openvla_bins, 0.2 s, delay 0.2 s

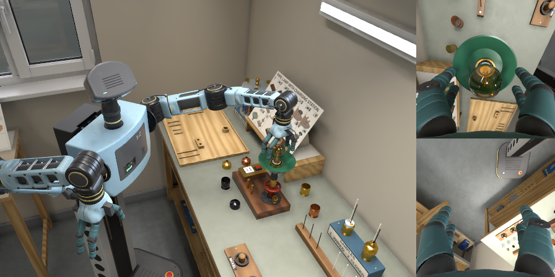R -281 248 929, 0 80 60, 37 -55 75, 112, tips 19 -66 131, 19 66 131, -19 66 131, -19 -66 131. L 279 45 1397, 0 80 59, -89 27 -37, 99, tips 19 58 131, 19 -58 131, -19 -58 131, -19 58 131. Base. Camera 1175, 0 -80 -59

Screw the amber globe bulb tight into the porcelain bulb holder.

128 128 128 128 128 128 255 128 128 128 128 128 128 128 128 128 128 128 128 128 114 118 128 128 128 227 128 128 128 128 128 128 128 128 128 128 128 128 128 128 128
